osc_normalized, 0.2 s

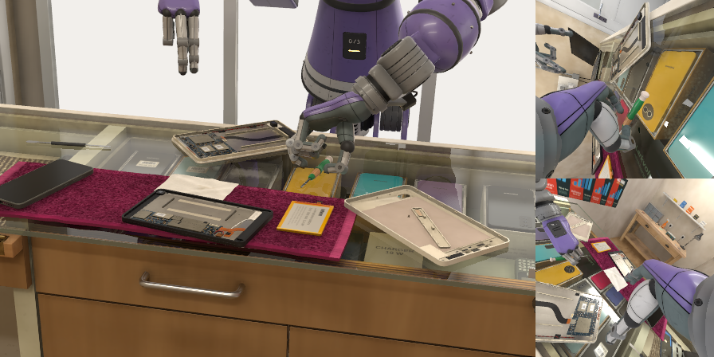R 634 -216 164, 1 0 -100, 94 34 1, 96, tips 15 -12 123, 23 106 124, 6 106 125, -10 41 66. L 703 11 9, 52 -15 -84, 23 97 -3, 16, tips 17 -25 106, 17 -68 107, 6 -44 74, -10 -40 66. Camera 1964 187 538, -90 -18 -39, -20 98 2

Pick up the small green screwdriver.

[0.000, 0.000, 0.000, 0.000, 0.000, 0.000, -1.00, 0.000, 0.000, 0.000, 0.000, 0.000, 0.000, 0.000, 0.000, 0.000, 0.000, 0.000, 0.000, -0.001, 0.001, -0.038, 0.000, 0.000, 0.000, 0.67, 0.000, 0.000, 0.000, 0.000, 0.000, 0.000, 0.000, 0.000, 0.000, 0.000, 0.000, 0.000]
